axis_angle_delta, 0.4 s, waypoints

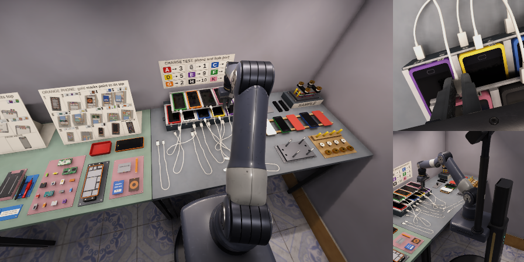R 636 -156 118, -1 0 -100, -1 100 0, 11. Base. Head -11 52. Camera 16 139 735, 60 -12 -79, -19 -98 0

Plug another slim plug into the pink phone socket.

position: 1.3 0.0 0.1; rotation: -0.68 -0.45 -0.58 0.1; gripper: 0.0
base: 0.0 0.0 0.0
head: -0.1 0.0
